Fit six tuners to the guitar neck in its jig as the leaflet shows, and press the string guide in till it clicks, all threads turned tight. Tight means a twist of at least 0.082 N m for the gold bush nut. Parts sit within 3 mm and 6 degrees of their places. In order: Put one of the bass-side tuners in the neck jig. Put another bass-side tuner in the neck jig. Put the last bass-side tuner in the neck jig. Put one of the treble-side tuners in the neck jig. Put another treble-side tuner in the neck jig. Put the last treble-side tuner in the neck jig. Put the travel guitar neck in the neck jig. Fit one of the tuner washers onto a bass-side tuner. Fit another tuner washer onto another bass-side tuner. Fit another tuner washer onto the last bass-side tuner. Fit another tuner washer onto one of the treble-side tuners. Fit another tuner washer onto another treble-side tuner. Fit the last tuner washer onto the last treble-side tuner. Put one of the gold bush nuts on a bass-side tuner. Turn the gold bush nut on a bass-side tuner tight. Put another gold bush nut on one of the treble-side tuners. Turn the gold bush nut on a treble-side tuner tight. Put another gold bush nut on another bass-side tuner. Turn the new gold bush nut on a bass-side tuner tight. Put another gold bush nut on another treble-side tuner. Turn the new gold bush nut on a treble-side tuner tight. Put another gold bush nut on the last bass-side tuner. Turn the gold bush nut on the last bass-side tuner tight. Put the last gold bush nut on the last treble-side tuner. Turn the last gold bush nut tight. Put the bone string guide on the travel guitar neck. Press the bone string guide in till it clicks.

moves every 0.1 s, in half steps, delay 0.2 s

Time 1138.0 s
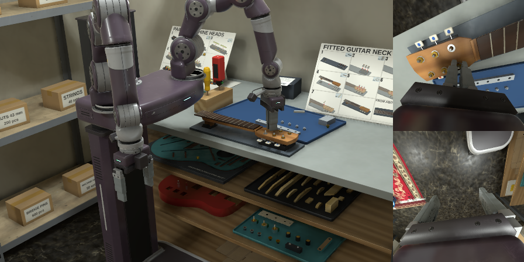C523 R450677551500600500563500578094e443553572 L561682668500600500489500599011e538559676

L500500500502616499500
L500500500502616499500
L500500500500616500500
L500500500500616500500
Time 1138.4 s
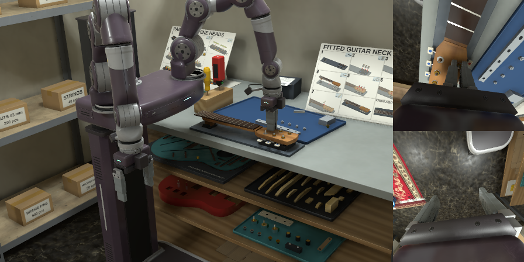C523 R450677551500600500563500578094e443553572 L561682668500600500569500572011e538559676

L498500501502616499500
L498500501502616499500
L500500500500616500500
L500500500500616500500
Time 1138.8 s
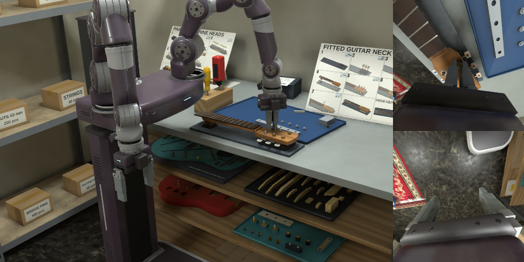C523 R450677551500600500563500578094e443553572 L561682668500600500600500494011e538559676

L498500501500616500500
L498498501500616500500
L498498501500616500500
L498498501499616498500
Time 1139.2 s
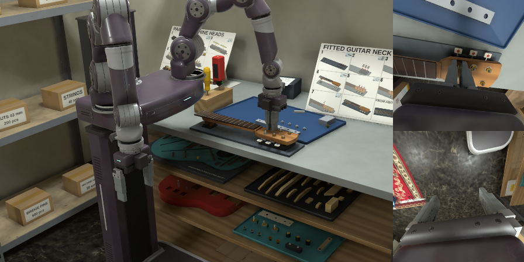C523 R450677551500600500563500578094e443553572 L561682668499600500559501419011e538559676

L498498501499608498500
L498498501500566500500
L498498501500524500500
hold
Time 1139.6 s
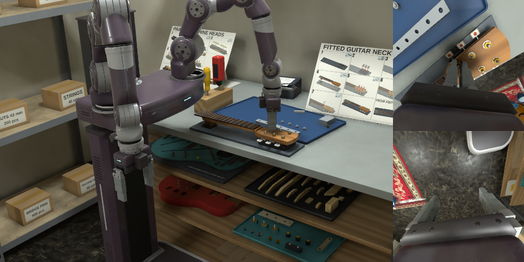C523 R450677551500600500563500578094e443553572 L561682668500600500491500400011e538559676

hold
L498498501500500500510
L498498501500500500507
hold
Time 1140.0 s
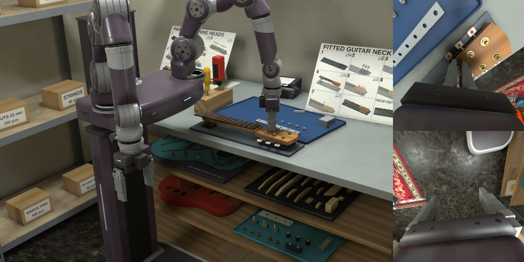C523 R450677551500600500563500578094e443553572 L561682668500600500489500401011e538559676

hold
L501500502500492500500
L501500502500450500500
L498498501500408500500
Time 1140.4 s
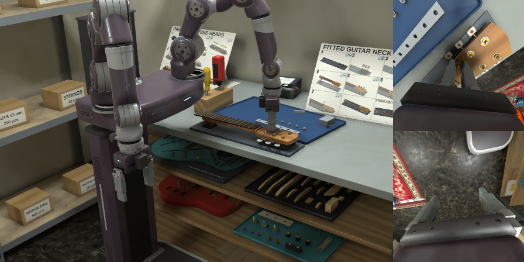C523 R450677551500600500563500578094e443553572 L561682668500600500491500400018e538559676

L498498501499388498500
L498498501499384498500
L498498501500384500500
L498498501498384501500
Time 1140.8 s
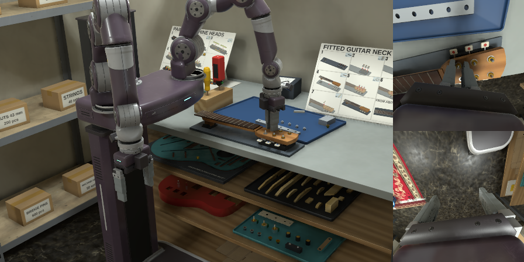C523 R450677551500600500563500578094e443553572 L561682668500600500563500423018e538559676

L498498501498384501500
L498498501500384500500
L500500500500384500500
L500500500500384500500
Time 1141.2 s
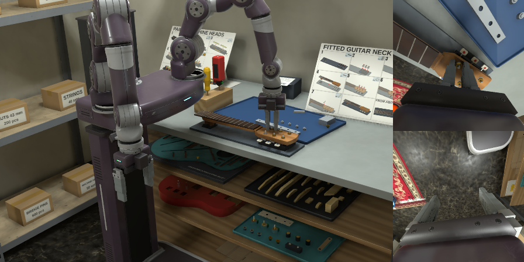C523 R450677551500600500563500578094e443553572 L561682668500600500600500499018e538559676

L499498503498384501500
L499498503497384499500
L498498501499386498500
L498498501500384500500
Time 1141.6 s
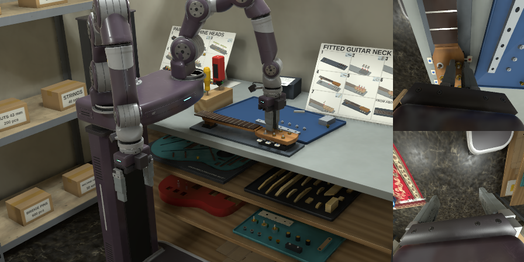C523 R450677551500600500563500578094e443553572 L561682668500600500565500576018e538559676

L498498501498384501500
L498500501498384501500
L498500501500384500500
L498498501500384500500
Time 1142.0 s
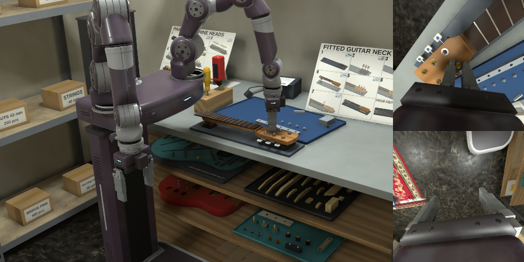C523 R450677551500600500563500578094e443553572 L561682668500600500484500599018e538559676

L498498501497384499500
L498498501497384499500
L498500501500384500500
L498500501500384500500
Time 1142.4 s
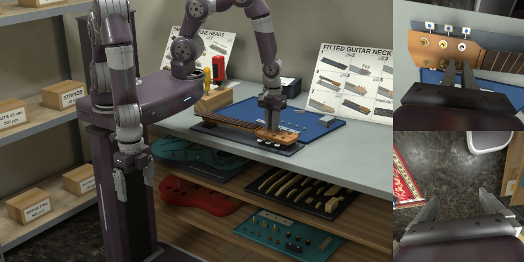C523 R450677551500600500563500578094e443553572 L561682668500600500414500551018e538559676

L498498501499384498500
L499498503499392498500
L499498503500432500500
hold
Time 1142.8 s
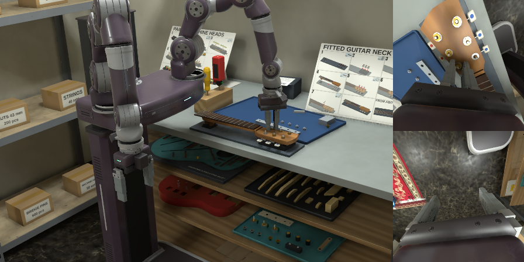C523 R450677551500600500563500578094e443553572 L561682668500600500405500469018e538559676

hold
hold
L498500501500500500489
hold
L498498501
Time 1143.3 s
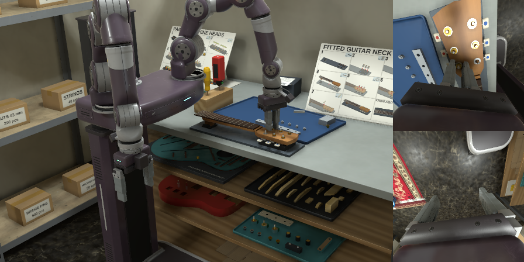C523 R450677551500600500563500578094e443553572 L561682668500600501409500459018e538559676

hold
L498498501500526500500
L498500501500574500500
L498500501500606500500
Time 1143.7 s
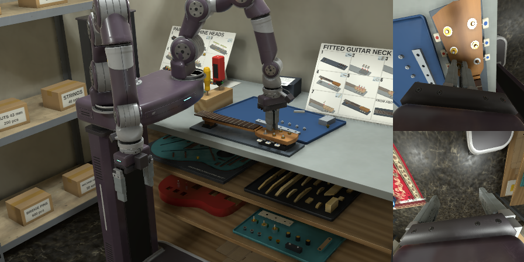C523 R450677551500600500563500578094e443553572 L561682668500600501408500461011e538559676

L498500501500614500500
L498500501500616500500
L498500501501616502500
L498500501501616502500
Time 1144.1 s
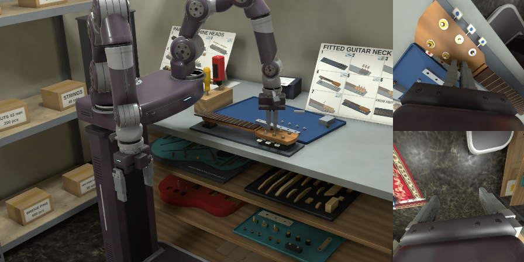C523 R450677551500600500563500578094e443553572 L561682668500600500407500536011e538559676

L498500501500616500500
L498500501500616500500
L498500501500616500500
L498500501502618499500
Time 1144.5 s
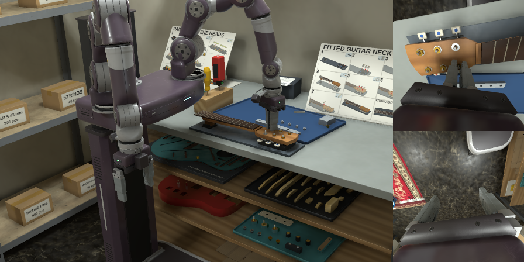C523 R450677551500600500563500578094e443553572 L561682668500600500468500595011e538559676

L500498500502616499500
L500498500501616502500
L500498500500616500500
L500498500499616498500
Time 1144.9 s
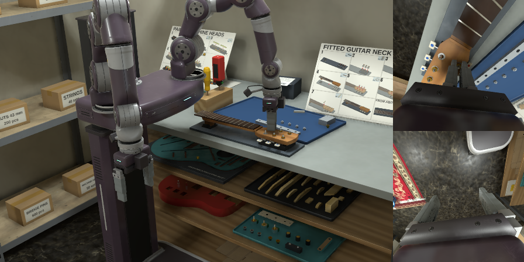C523 R450677551500600500563500578094e443553572 L561682668500600500552500585011e538559676

L500498500502618499500
L498498501502618499500
L498498501500616500500
L498498501500616500500
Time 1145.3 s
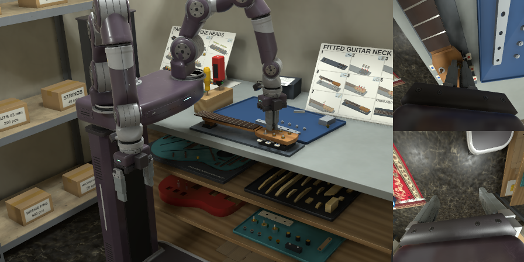C523 R450677551500600500563500578094e443553572 L561682668500600501599500514011e538559676

L498498501500618500500
L498498501499618498500
L498498501500618500500
L498498501502590499500
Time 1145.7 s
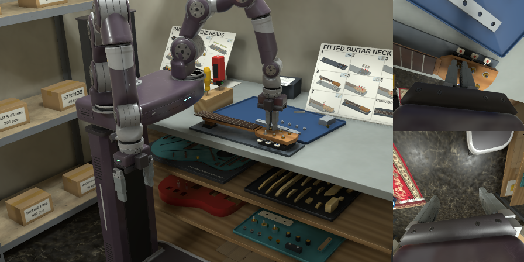C523 R450677551500600500563500578094e443553572 L561682668499600500574501433013e538559676

L500498500500544500500
hold
L501500502
hold
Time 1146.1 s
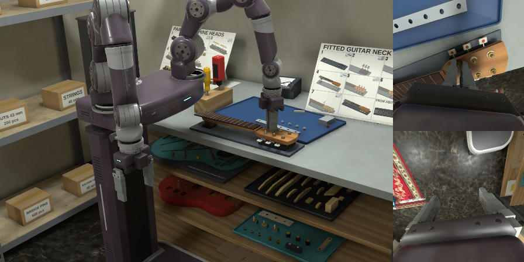C523 R450677551500600500563500578094e443553572 L561682668499600500530501405013e538559676

L501500502499498498510
L501500502499500498507
hold
L497498502
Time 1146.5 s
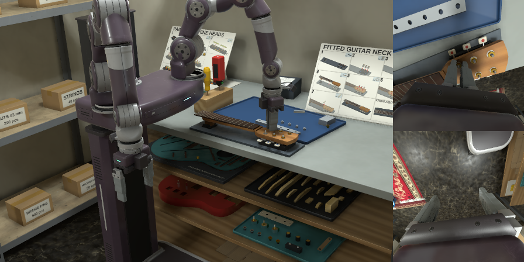C523 R450677551500600500563500578094e443553572 L561682668500600500531500405022e538559676

L497488502
L498470501
L498462501
L497466502
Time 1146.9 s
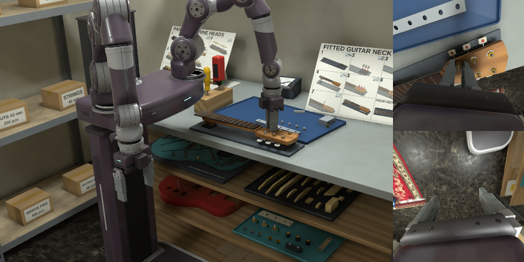C523 R450677551500600500563500578094e443553572 L561681668500600500530500405019e537557676

L498478501
hold
hold
hold
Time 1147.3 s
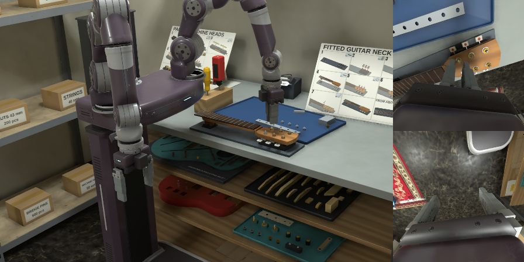C523 R450677551500600500563500578094e443553572 L561675668500600500530500405019e534554677

L498498501
L510498506500488500500
L529498513500470500500
L551498523500450500500
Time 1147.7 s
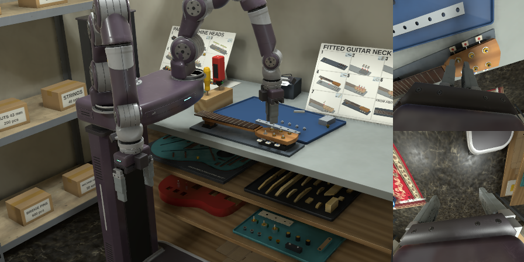C523 R450677551500600500563500578094e443553572 L561675668500600500531500405019e534554677

L571498532500432500500
L580498536500420500500
L585498538502416499500
L585498538501416497500
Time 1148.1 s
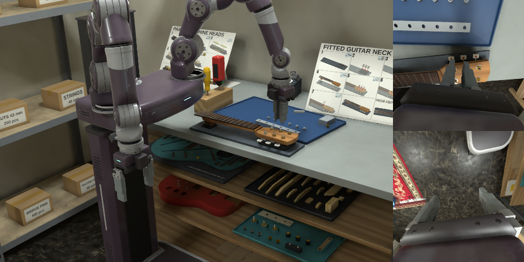C523 R450677551500600500563500578094e443553572 L574675673499600500567500426019e541558681

L585498538501416497500
L585498538501416497500
L587498537501414497500
L584504536500416500500
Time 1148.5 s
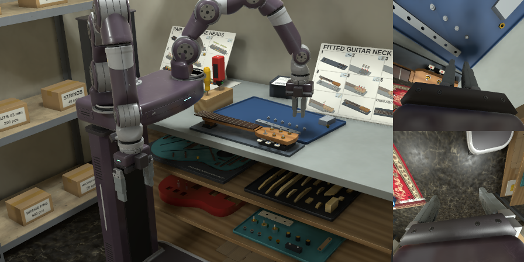C523 R450677551500600500563500578094e443553572 L592675681499600500598501480019e549565686

L583514537500418500500
L576526534501424497500
L566532528501434497500
L550532521501450497500
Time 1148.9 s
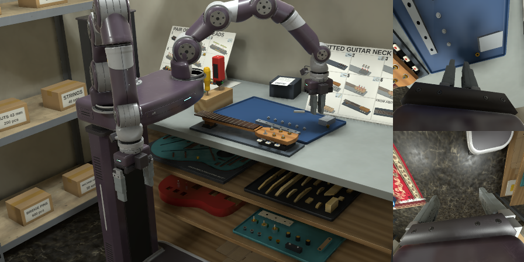C523 R450677551500600500563500578094e443553572 L611677688499600500591501541019e558578691

L534526515501466497500
L520516509501480497500
L507506503501490497500
hold
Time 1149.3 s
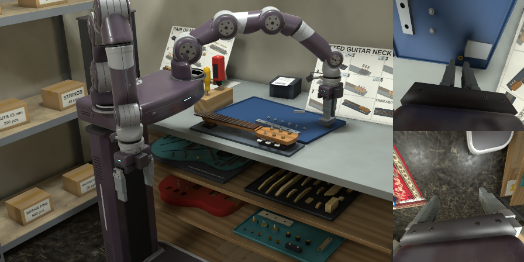C523 R450677551500600500563500578094e443553572 L621684692499600500572501569019e563589692

hold
hold
hold
hold
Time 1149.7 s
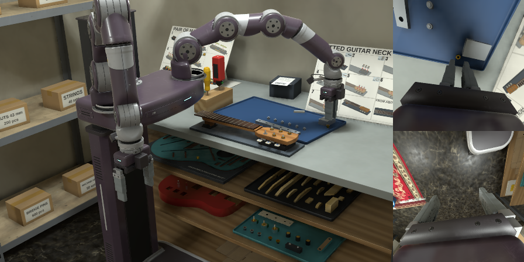C523 R450677551500600500563500578094e443553572 L621684692500600500571500571019e563589692

hold
L497496499
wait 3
L496514500500502500500
L496528500
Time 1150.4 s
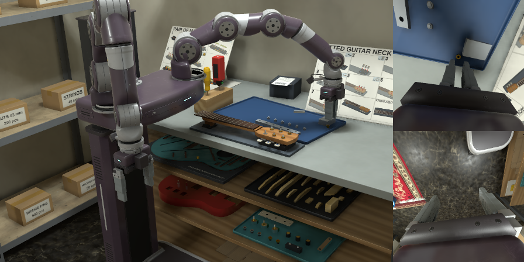C523 R450677551500600500563500578094e443553572 L621684692500600500571500571019e563589692

L496530500
L496524500499502498500
L497518499
L496516500500500500500
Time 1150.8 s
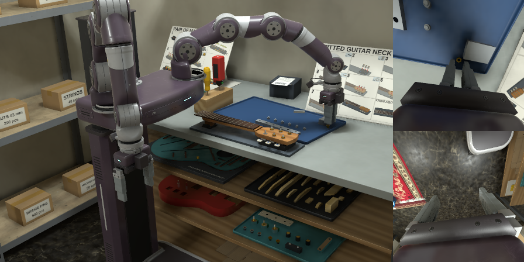C523 R450677551500600500563500578094e443553572 L621690692500600500571500570019e564593692

L497508499
hold
hold
L498498501500500500488
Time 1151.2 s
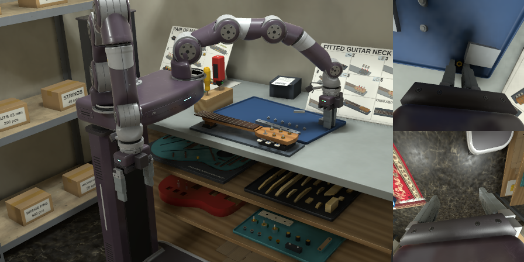C523 R450677551500600500563500578094e443553572 L620693692500600500572500570019e564595692

hold
hold
hold
hold
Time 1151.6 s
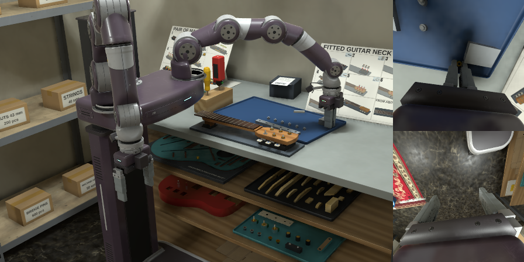C523 R450677551500600500563500578094e443553572 L621693692500600500572500570011e564595692

hold
L492468495499492498500
L485440486499478498500
L467420468500450500500
L448420452499424503500
L442438441498410501500
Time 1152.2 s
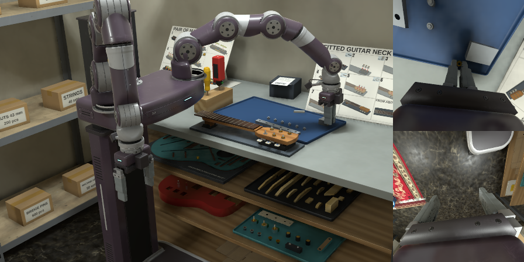C523 R450677551500600500563500578094e443553572 L619685690501600500563499578011e561584690

L441466440498406501500
L439484441497406502500
L441494444497408502500
L448498447498416501500
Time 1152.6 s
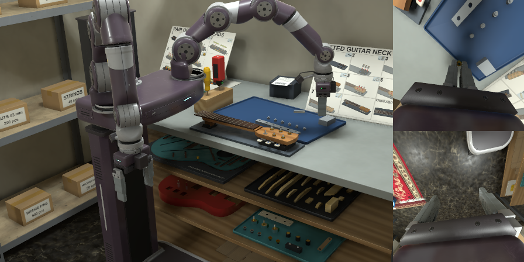C523 R450677551500600500563500578094e443553572 L607674678501600500501500600011e553570683

L455498455498428501500
L466498467498448501500
L478498478498464501500
L488498491498482501500
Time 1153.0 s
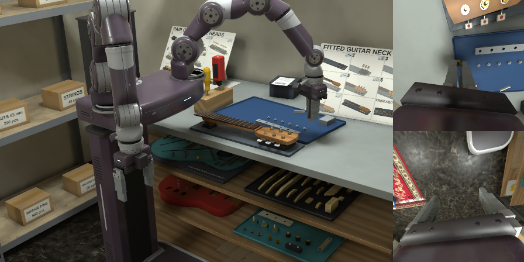C523 R450677551500600500563500578094e443553572 L596674667500600500446500584011e549566678

L495498499
hold
hold
B496500500
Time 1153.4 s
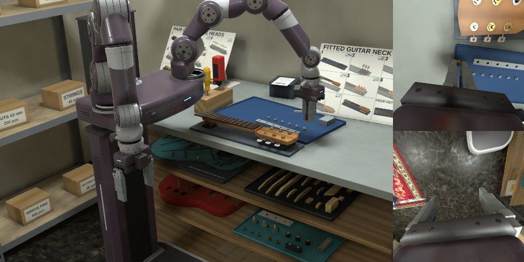C523 R450677551500600500563500578094e443553572 L594674665500600500436500577011e548565677

B484500500
B470500501
B462500501
B466500500
